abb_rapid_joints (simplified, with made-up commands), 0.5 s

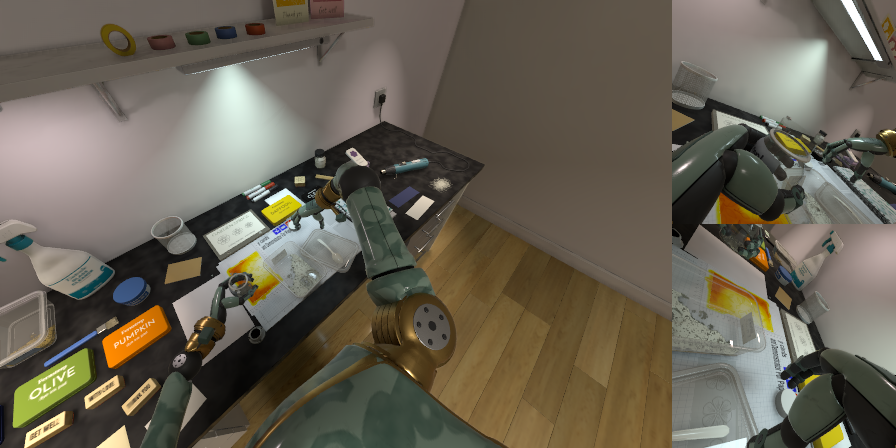R joints 111 37 -19 61 -120 51 60, 448 -388 825, 5 -3 -100, 80 60 2, 66, tips 12 0 105, 18 79 106, 3 78 105. L joints 40 7 119 63 -52 -22 -12, 428 -142 849, -27 -94 -20, -96 28 -3, 18, tips 12 -25 102, 19 -57 103, 3 -53 104. Torso joints 651. Camera 103 -66 1387, 38 -52 -76, -80 -60 0
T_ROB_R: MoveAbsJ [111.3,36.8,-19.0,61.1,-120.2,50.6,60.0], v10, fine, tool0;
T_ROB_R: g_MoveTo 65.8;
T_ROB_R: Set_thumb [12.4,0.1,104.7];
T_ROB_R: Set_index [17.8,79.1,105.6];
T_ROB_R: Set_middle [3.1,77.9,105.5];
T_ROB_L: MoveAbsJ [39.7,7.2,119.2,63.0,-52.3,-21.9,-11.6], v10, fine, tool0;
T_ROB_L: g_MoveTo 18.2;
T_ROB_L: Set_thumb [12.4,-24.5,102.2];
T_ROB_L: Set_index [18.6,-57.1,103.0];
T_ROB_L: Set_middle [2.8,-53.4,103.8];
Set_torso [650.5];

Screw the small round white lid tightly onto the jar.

T_ROB_R: MoveAbsJ [108.7,32.1,-17.6,61.1,-109.9,37.6,73.5], v80, fine, tool0;
T_ROB_R: g_MoveTo 60.1;
T_ROB_R: Set_thumb [12.6,1.8,104.7];
T_ROB_R: Set_index [17.7,76.8,105.7];
T_ROB_R: Set_middle [3.1,76.0,105.4];
T_ROB_L: MoveAbsJ [39.7,7.2,119.2,63.1,-52.4,-21.8,-11.6], v10, fine, tool0;
T_ROB_L: g_MoveTo 3.8;
T_ROB_L: Set_thumb [16.3,-53.3,90.4];
T_ROB_L: Set_index [17.5,-40.0,97.9];
T_ROB_L: Set_middle [3.8,-38.5,96.6];
